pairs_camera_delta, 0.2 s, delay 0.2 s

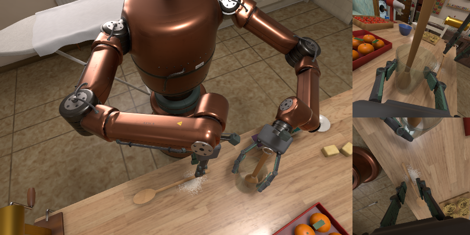R 69 159 711, -5 64 77, 22 76 -62, 34. L 239 198 717, -55 83 2, -75 -51 43, 84. Camera 1571, -11 -55 -83

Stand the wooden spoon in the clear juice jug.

R: position x=-19 y=+20 z=+25 rotation rx=+0.5 ry=-12.2 rz=+0.4 | L: position x=+0 y=+1 z=+2 rotation rx=+0.2 ry=+0.0 rz=+0.0 grip=-7
